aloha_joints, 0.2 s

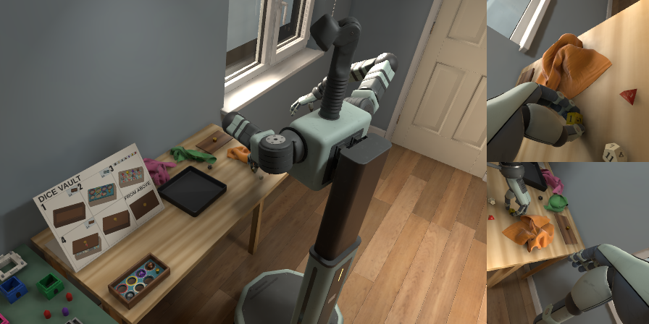R joints 157 67 -10 102 14 -26 -100, 438 -408 212, 0 2 -100, 73 68 2, 81, tips 13 -10 103, 18 89 104, 3 90 105, -11 90 102. L joints 80 -12 46 77 28 34 -33, 444 -116 14, 1 1 -100, -87 50 0, 13, tips 12 -27 104, 20 -51 106, 5 -53 105, -8 -34 53. Torso joints 827. Base. Camera -529 970 1194, 55 -57 -62, -67 -73 8
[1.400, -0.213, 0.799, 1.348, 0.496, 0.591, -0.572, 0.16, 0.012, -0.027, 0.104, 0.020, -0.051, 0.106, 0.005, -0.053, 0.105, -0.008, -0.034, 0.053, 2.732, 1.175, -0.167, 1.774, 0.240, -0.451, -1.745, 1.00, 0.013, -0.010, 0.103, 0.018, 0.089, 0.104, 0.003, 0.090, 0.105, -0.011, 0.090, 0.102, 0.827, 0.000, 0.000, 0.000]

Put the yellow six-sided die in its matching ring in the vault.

[1.407, -0.213, 0.806, 1.357, 0.505, 0.593, -0.566, 0.01, 0.013, -0.035, 0.102, 0.019, -0.045, 0.104, 0.005, -0.049, 0.104, -0.008, -0.034, 0.051, 2.732, 1.175, -0.167, 1.774, 0.240, -0.451, -1.745, 1.00, 0.013, -0.010, 0.103, 0.018, 0.089, 0.104, 0.003, 0.090, 0.105, -0.011, 0.090, 0.102, 0.827, 0.000, 0.000, 0.000]
